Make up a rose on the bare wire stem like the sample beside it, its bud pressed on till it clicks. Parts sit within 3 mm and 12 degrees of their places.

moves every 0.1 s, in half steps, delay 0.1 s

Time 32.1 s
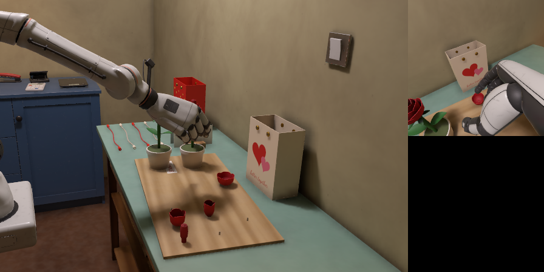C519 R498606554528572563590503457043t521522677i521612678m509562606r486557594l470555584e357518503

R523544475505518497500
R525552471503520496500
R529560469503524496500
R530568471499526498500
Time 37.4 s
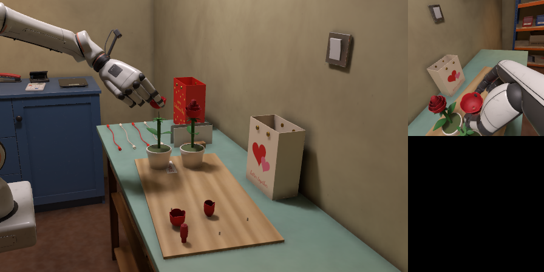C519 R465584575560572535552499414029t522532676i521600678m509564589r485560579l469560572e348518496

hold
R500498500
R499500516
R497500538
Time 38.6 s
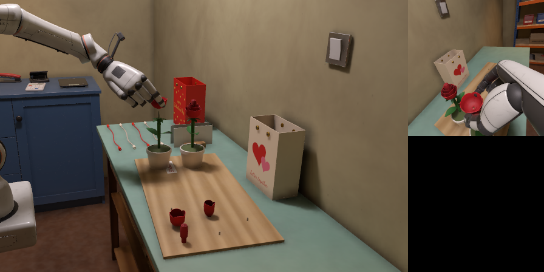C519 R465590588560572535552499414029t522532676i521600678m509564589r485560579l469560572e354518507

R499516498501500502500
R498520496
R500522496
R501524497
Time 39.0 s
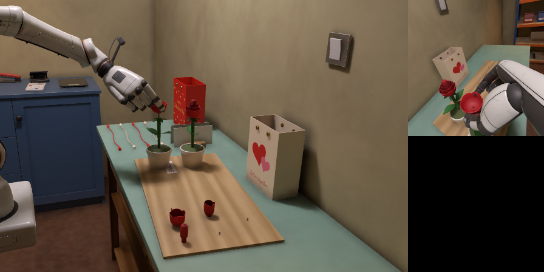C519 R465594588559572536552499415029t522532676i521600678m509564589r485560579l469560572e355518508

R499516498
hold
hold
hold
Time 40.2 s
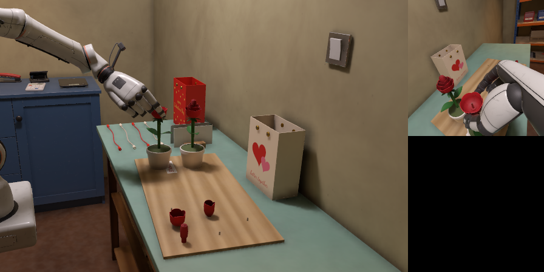C519 R465598588559572536552499415033t521529677i521603678m509564589r485560579l469560572e356518509

R485480488t500495500i500506500m500497510r500498505l500498504
R469462476t500502500i500498500m499499514r500498513l501497511
R458450459500504500500t500508499i501492499m499500508r500498509l501498508
R457452444500508500500t500503500i500498500m500501506r500499508l501499507
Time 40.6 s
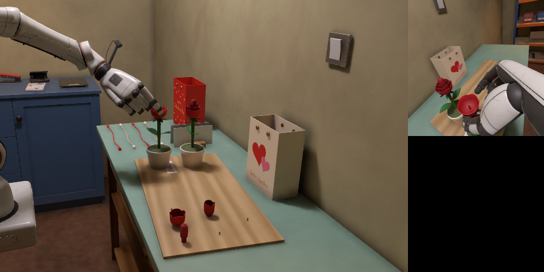C519 R460592584560572535552499414038t521525677i521608678m509561602r486557589l469556580e351518501

R470474425501514502500t500502500i500498500r500500502l501500502
R488500409499520503500t500504500i500496500m500500499r500500499l501500500
R505524405499524503500t500501500i500498500m499500500r500500501l501500500
R514538407499526503500r500500501
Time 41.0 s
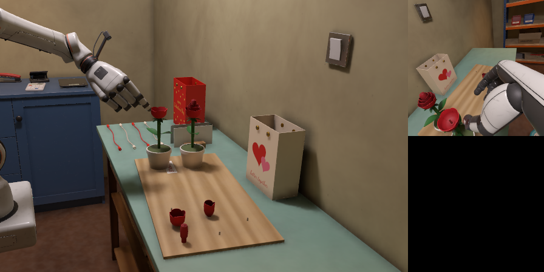C519 R455588567563572529541500409031t521530676i521603678m509562604r486557593l470556584e345519491

R522546412496526502500m500500501r500500501
R525550415496526502500
R527554418498528501500
R528554420498528501500
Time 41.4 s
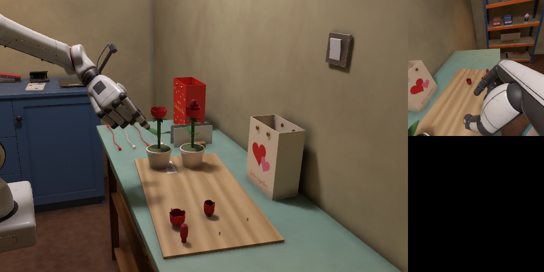C519 R459599547566573516524500403033t521529676i522604678m509562605r486557594l470556584e345519493

R528556420499528503500
R529554422499528503500
R530558419498530501500
R530558419498530501500
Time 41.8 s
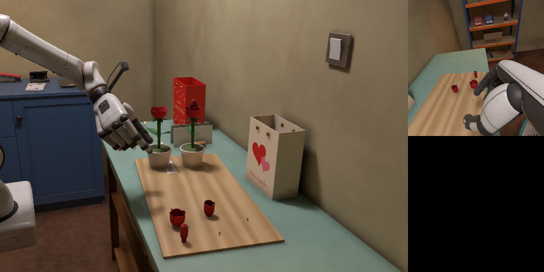C519 R465611530567574503504500400033t521529676i522604678m509562605r486557594l470556584e350518500

R528558420499528503500
R527556418499528503500
R522550416498528501500
R517548416500528500500
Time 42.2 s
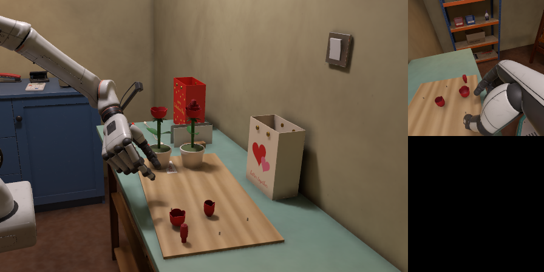C519 R471623511565575489483500401033t521529676i522604678m509562605r486557594l470556584e360519507

R509534427500524500500
R503522442498518501500
R499508467498510501500
R498502488500504500500
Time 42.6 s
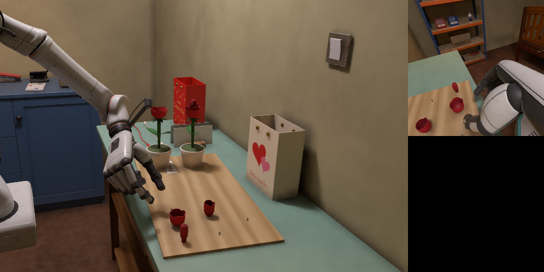C519 R472630496562575480469500405033t521529676i522604678m509562605r486557594l470556584e366519509

hold
hold
hold
hold
R500500500
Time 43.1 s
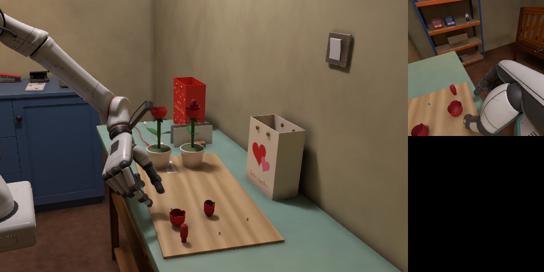C519 R472630496562575479468500405033t521529676i522604678m509562605r486557594l470556584e366519509

R501500502
hold
hold
hold
R517512493
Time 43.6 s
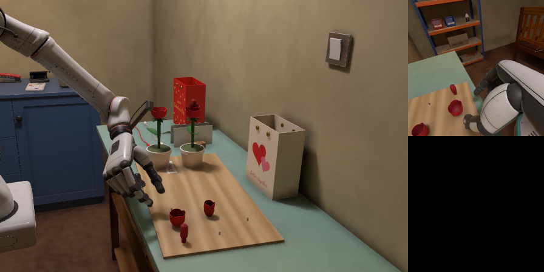C519 R472630496562575479468500405033t521529676i522604678m509562605r486557594l470556584e366519509

R536526486
R547534482
R548534484
R541528488
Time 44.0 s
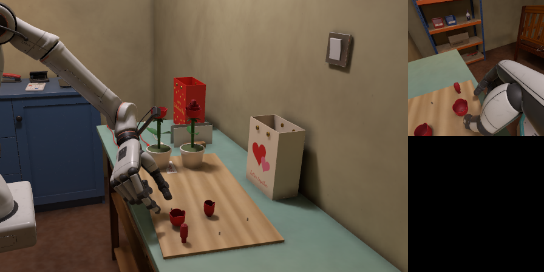C519 R480636493562576479468500405033t521529676i522604678m509562605r486557594l470556584e377522512

R531522490t500503500i500497500
R522514491t500505500i500495500
R516512492i500495500
Rt500504500i500494500
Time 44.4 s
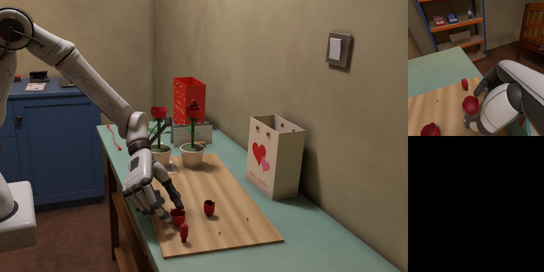C519 R487641491562575479468500405028t521532676i522601678m509562605r486557594l470556584e383525513

R502500499t500503500i500494500m500500501
Rt500503500i500494500
Rt500499500i500498499
Rt500504499i500495498m500500499r500500498l500500499
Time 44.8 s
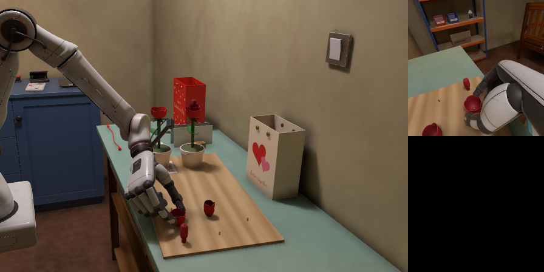C519 R487642491562575479468500405023t521534677i522596679m509561605r486557594l470556584e383525513

Rt501508498i501492498m500500495r500500496l500500496
Rt501511498i501492498r500500496l501500496
Rm500500495r500500496l501501496
R498496501i500492498m500500495r500500496l501501496
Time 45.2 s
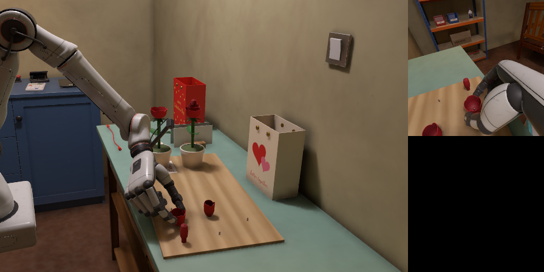C519 R487642491562575479468500405022t522535676i522595678m509562601r486557590l470556581e383525513

R499482498r500500496
R499464498m500500496r500501496l500501497
R496446509500496500500m500500496r500501496l500501497
R492436524500492500500
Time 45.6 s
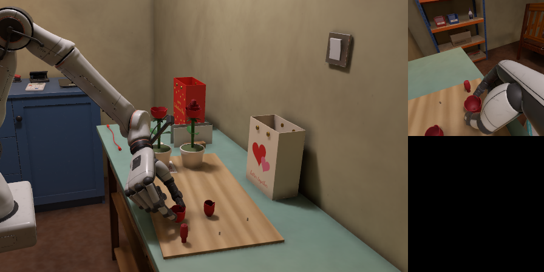C519 R487636491562575479469500405021t522536676i521595677m509562596r486557585l470557577e378523511

R486432543500486500500m500500496r500501496l500501497
R482432561500480500500
R479436572500474500500m500501497r499501497l500501498
R477444577500472500500m500502498r499502498
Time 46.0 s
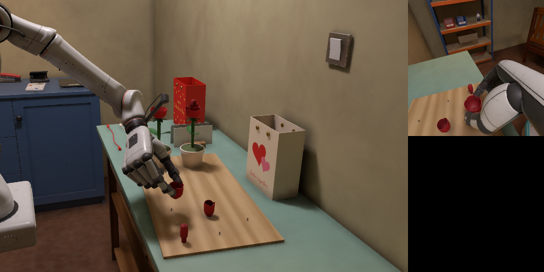C519 R485621503565575487481500402021t522535676i521595677m509562591r486558581l469559573e365519508

R476448580500470500500
R477450582502470499500
R478452584502470499500t500509499i502492499m500501499r500502499
R478454584502468499500
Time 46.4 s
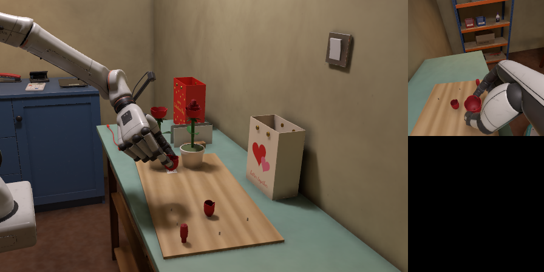C519 R480610521566575502502500400022t522535676i521595677m509564590r486560580l469559573e354518503

R478454584503468501500
R477454586503466501500
R477456586502466499500
R477456586502468499500
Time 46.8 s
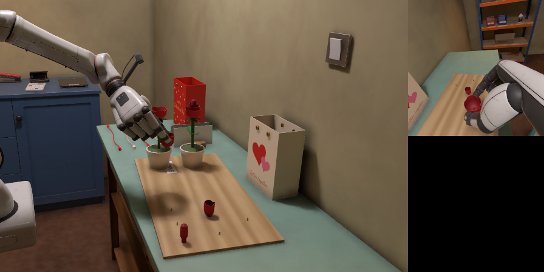C519 R475600541563575517526500404022t522536677i522595678m509564589r486561579l469559573e347518498

R479456585501468502500
R480456587503466501500
R481456584502466499500
R481456580502468499500
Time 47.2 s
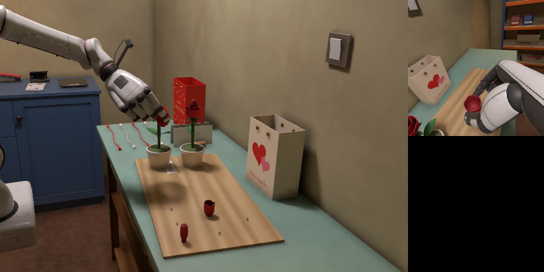C519 R471590561557575532548500412022t522536677i522595678m509564589r486561579l469559573e345519495

R485460566503474501500
R489470549503480501500
R493484526502488499500
R497494508
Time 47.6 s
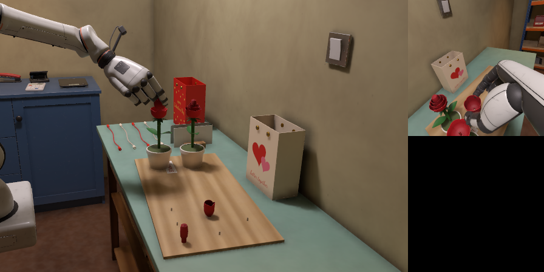C519 R468583575551576541562501422022t522536677i522595678m509564589r486561579l469559573e345519494

hold
hold
hold
hold
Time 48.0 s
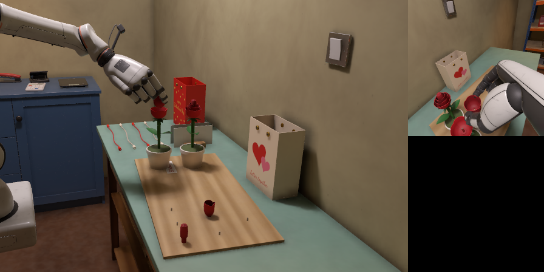C519 R467582576551575542563501422022t522536677i522595678m509564589r486561579l469559573e345519494

R495500521
R491500543
R490504550
R491508543
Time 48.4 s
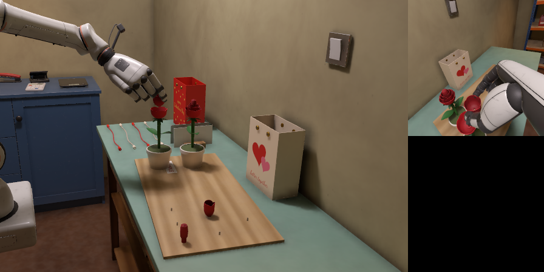C519 R466583583551575542563500422022t522536677i522595678m509564589r486561579l469559573e349518498

R495512530
R498516517
R497518508500498500500
R498518501
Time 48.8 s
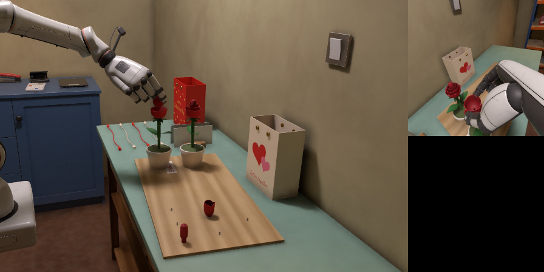C519 R465586588551575542563500422022t522536677i522595678m509564589r486561579l469559573e351518501

R500516496
R500516496
R499518498
R499518498
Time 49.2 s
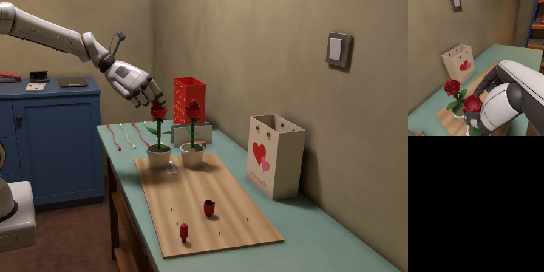C519 R465590588551575542563500423022t522536677i522595678m509564589r486561579l469559573e352518502

R499512498
hold
hold
R501498497
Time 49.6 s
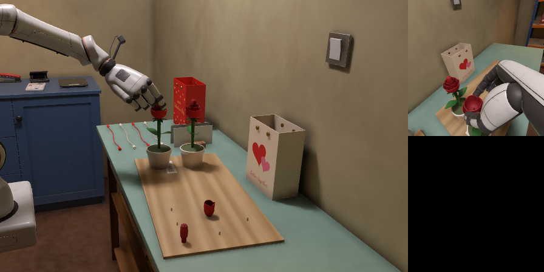C519 R465592588551575542563500423022t522536677i522595678m509564589r486561579l469559573e352518502

hold
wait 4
R501500497t500504499i501496499
R501502497t501500500i500499500
Rt500499500i500501500
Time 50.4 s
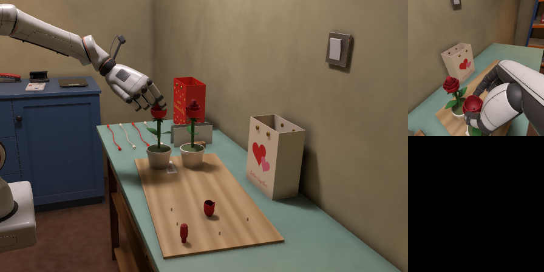C519 R465592588551575542563500423023t522535677i522596678m509564589r486561579l469559573e352518502

Rt500499500i500502500
Rt500498500i500502500
Rt500497500i500503500
Rt500496500i500505500m500498506r500498505l500499502
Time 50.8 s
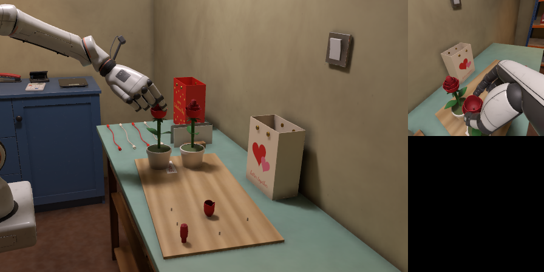C519 R465593588551575542563500423027t522533677i522598678m509564589r486561579l469559573e352518502

R495494496m500497510l501497508
R484476486m500497511r500497510l500499506
R472456472t499505500i499496500m500500511r500498511l501498509
R467446450500504500500t500506499i500496499r500499508
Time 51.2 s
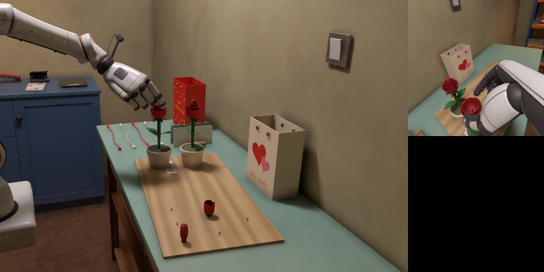C519 R462588585551575542563500423029t522531677i522602678m509561601r486557590l469557580e349518498

R471454432500508500500t500509499i500493499m500501500r500500501l501499501
R491484419500510500500t500501500i500499500m499500502r500500501l501500502
R512514410500514500500t500502500i500497500m499500500r500500499l501500500
R527536409498518501500t499498501i499501501m500500503r500500502l500500502
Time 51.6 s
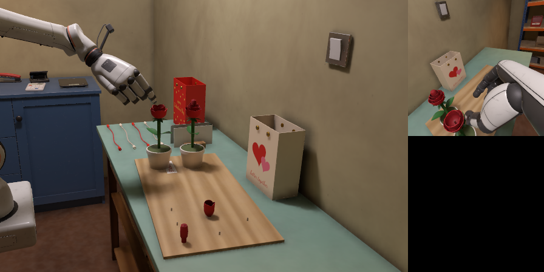C519 R460584568554575538558500418022t522536676i522598678m509562604r486557593l470556584e341520487

R535546416500520500500t500499500l500500501
R539554423500520500500
R540558425500520500500
R541558427497520499500
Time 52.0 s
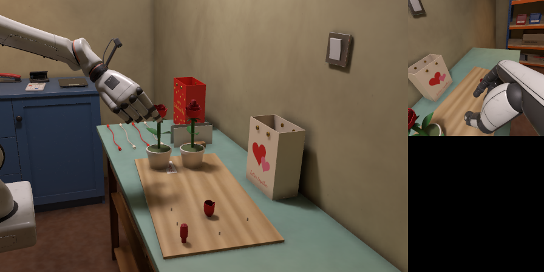C519 R468595550559575531546501411023t521536676i521598679m509562605r486557594l470556585e339520490

R543560428497522499500
R545562431499522498500
R545562431499522498500
R543562430499522498500
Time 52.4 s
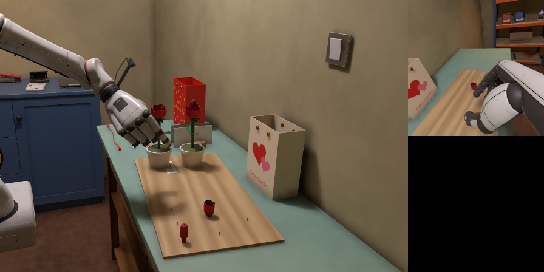C519 R477608534563575522532500405023t521535676i521598679m509562605r486557594l470556585e346518498

R543560432499520498500
R544560429499522498500
R542558429499522498500
R539554428499520498500
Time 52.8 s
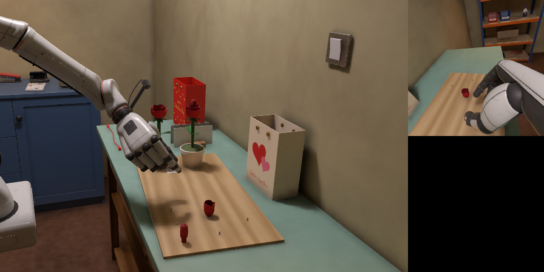C519 R487621518566574512518500402023t521535676i521598679m509562605r486557594l470556585e358518505

R534548428499520498500
R527534434499518498500
R516520449499512498500
R506506472499508498500
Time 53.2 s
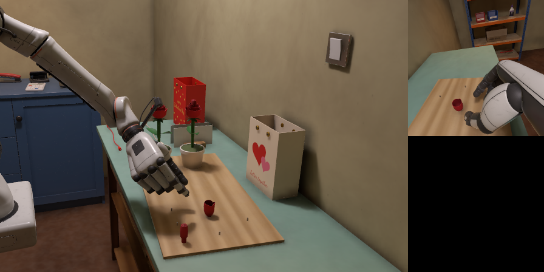C519 R492629504568574505507501400023t521535676i521598679m509562605r486557594l470556585e367520508

hold
R500500500
hold
hold
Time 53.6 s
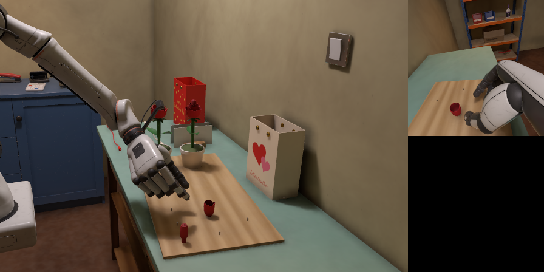C519 R493630503568573503505500400023t521535676i521598679m509562605r486557594l470556585e368520508

hold
hold
R498498501
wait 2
R502502499
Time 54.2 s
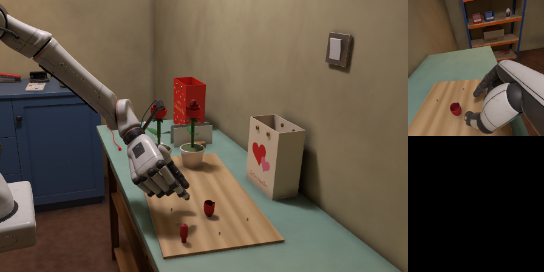C519 R492630503568573503505500400023t521535676i521598679m509562605r486557594l470556585e368520508

R518512500
R537524501
R549532504
R552534504
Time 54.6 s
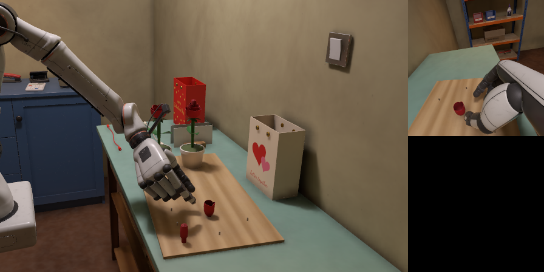C519 R500634504568574503505500400023t521535676i521598679m509562605r486557594l470556585e377522511

R545530504500500500500
R535522502t500502500i500495499
R523514501t500505500i500493499
R516510501i500494500
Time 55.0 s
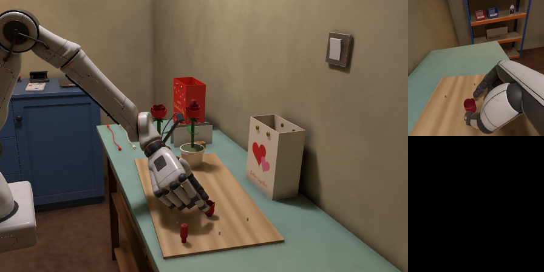C519 R508640504567574503505500400019t522537676i521595678m509562605r486557594l470556585e386526513

R509504500t500504500i500496500
Rt500503500i500496500
Rt500503500i501494500
Rt499500500i500499500
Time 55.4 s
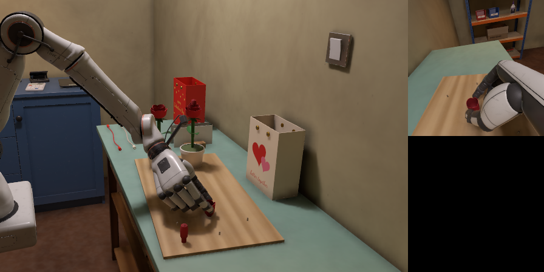C519 R509641504568574503505500400014t522541677i522591678m509562605r486557594l470556585e388526513

Rt500504499i500496499m500500498r500500499l500500499
Rt501508498i501493498m500499495r500500496l501500496
Rt501510497i501491497
Rt501509498m500500495r500500496l501501496
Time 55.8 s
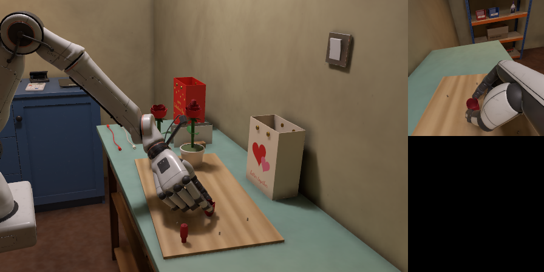C519 R509641504568574503505500400012t521542676i522590678m509561602r486557591l470556582e388526513

R499496498t501510498i501490497m500500495r500500496l501501496
R499482498r500500496
R498464501m500500496r500501496l501501497
R493446508500498500500m500500496r500501496l500501497
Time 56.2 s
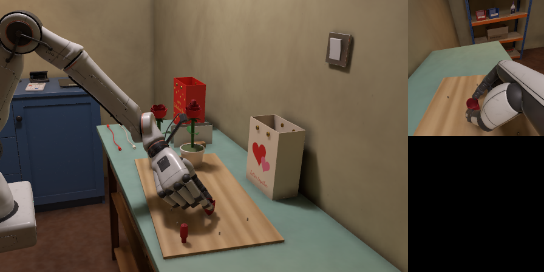C519 R509637504568574503505500400012t521542676i522589678m510562597r486557586l470557577e385525513

R485436519500496500500
R473430534500492500500m500500496r499501496l500501497
R465430550500490500500
R460434562500488500500m500501497r499501497l500501498
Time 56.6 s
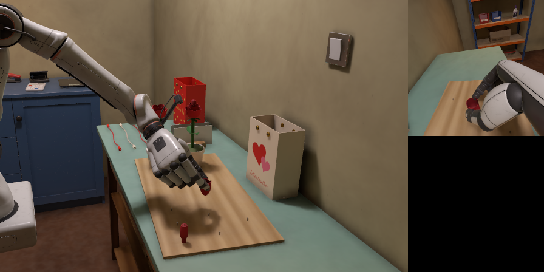C519 R504622512568573507510500400012t521542676i522589678m510562592r486558582l470558574e373521510

R456440566500486500500
R454444567500484500500m499502498r500502498l500501499
R453446570502484499500
R452448572502484499500
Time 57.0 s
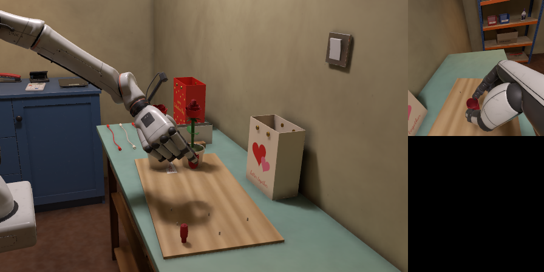C519 R495610528567573513520499402013t521542676i522589678m509564589r486560580l469559573e360519507

R452450572500484500500
R452452572501484502500
R452452572503482501500
R451452575502482499500
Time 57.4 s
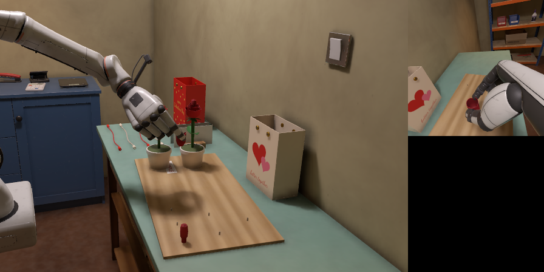C519 R484599544565573521532500405013t521542676i522589678m509564589r486560580l469559573e352518502

R451452575502484499500
R453452574501484502500
R454452572501482502500
R454452572502482499500
